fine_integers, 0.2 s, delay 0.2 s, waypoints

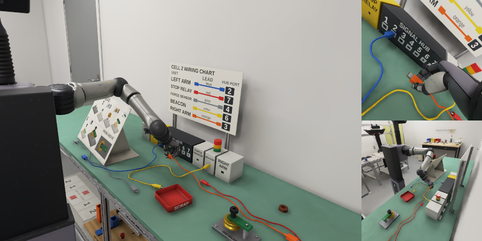R -32 -589 62, 18 1 -98, 12 -99 1, 12, tips 14 28 105, 18 52 106, 4 52 106, -11 47 102. Base. Camera -904 -38 585, 78 -54 -32, -56 -83 4
-3242,-58864,6224,31194,1948,2872,1183,1368,2778,10504,1810,5210,10565,392,5232,10556,-1079,4692,10224,0,0,0

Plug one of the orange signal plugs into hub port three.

-3613,-60802,11010,29452,79,856,23,1493,4756,9764,1730,4029,10156,404,4687,10357,-1012,4534,10163,51,22,1
